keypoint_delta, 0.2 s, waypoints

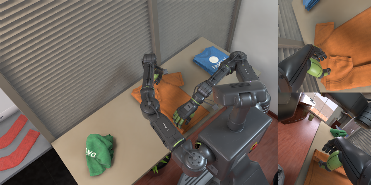R 96 1224 692, -23 95 -20, -78 -31 -54, 36, tips 15 22 124, 21 72 125, 4 72 125, -13 73 122, -28 75 109. L -50 1210 979, -33 90 -27, -58 -42 -70, 36, tips 15 -22 125, 21 -73 126, 4 -72 125, -13 -73 121, -28 -75 109. Base. Camera 1290, -9 79 60, 99 12 0

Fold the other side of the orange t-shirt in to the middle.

R501499503505502502498499497t500501500i500499500m500500500r500499500l500499500 L499500499503501503498497497t500500500i500500500m500501500r500500500l500501500
